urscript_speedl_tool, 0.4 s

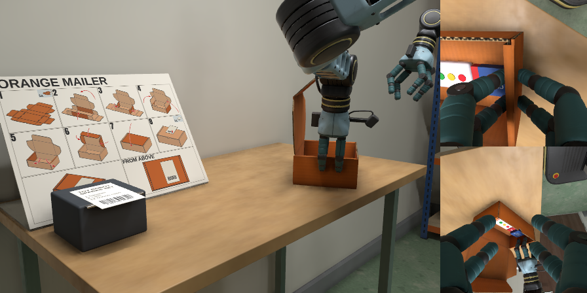R 518 72 1127, -42 86 -28, 56 0 -83, 39, tips 19 -27 131, 19 28 132, -19 27 131, -19 -27 131. L 255 221 898, 2 98 20, -31 19 -93, 4, tips 19 10 130, 19 -10 131, -19 -9 131, -19 11 131. Base. Camera 1057, 0 19 98, 100 1 0

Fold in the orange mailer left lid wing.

speedl(in_tool([0.000, 0.000, 0.000, 0.00, 0.00, 0.00]), a=5) # right
rq_move(166) # right
set_thumb([0.000, 0.000, 0.000]) # right
set_index([0.000, 0.000, 0.000]) # right
set_middle([0.000, 0.000, 0.000]) # right
set_ring([0.000, 0.000, 0.000]) # right
speedl(in_tool([-0.004, 0.016, -0.003, 0.02, 0.11, 0.58]), a=5) # left
rq_move(255) # left
set_thumb([0.000, 0.000, 0.000]) # left
set_index([0.000, 0.000, 0.000]) # left
set_middle([0.000, 0.000, 0.000]) # left
set_ring([0.000, 0.000, 0.000]) # left
set_base([0.000, 0.000, 0.000])
